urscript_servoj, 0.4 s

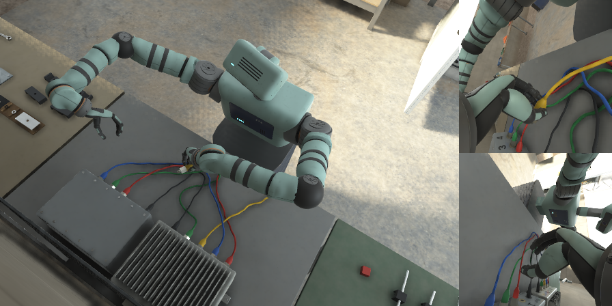R joints 114 94 -97 80 -70 126 -10, 485 -365 153, 29 44 -85, -84 54 0, 34, tips 13 16 105, 20 63 105, 5 62 105. L joints 124 45 -87 110 -69 46 121, 412 -90 106, 25 -15 -96, 52 85 0, 13, tips 13 -24 104, 20 -50 105, 5 -50 105. Torso joints 139. Base. Camera 877 270 1141, -49 -22 -85, -54 84 9
servoj([1.9978, 1.6444, -1.6936, 1.3951, -1.2238, 2.1937, -0.1734]) # right
rq_move(148) # right
set_thumb([0.013, 0.016, 0.105]) # right
set_index([0.020, 0.063, 0.105]) # right
set_middle([0.005, 0.062, 0.105]) # right
servoj([2.1566, 0.7871, -1.5200, 1.9153, -1.2100, 0.8092, 2.1175]) # left
rq_move(214) # left
set_thumb([0.013, -0.024, 0.104]) # left
set_index([0.020, -0.050, 0.105]) # left
set_middle([0.005, -0.050, 0.105]) # left
set_torso([0.139])
set_base([0.000, 0.000, 0.0000])

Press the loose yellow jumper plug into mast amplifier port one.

servoj([1.9984, 1.6453, -1.6931, 1.3969, -1.2230, 2.1931, -0.1719]) # right
rq_move(147) # right
servoj([2.1963, 0.5468, -1.6345, 1.5291, -1.2893, 0.7277, 2.3838]) # left
rq_move(255) # left
set_thumb([0.014, -0.042, 0.098]) # left
set_index([0.019, -0.040, 0.102]) # left
set_middle([0.004, -0.041, 0.101]) # left
set_base([0.000, 0.000, 0.0001])
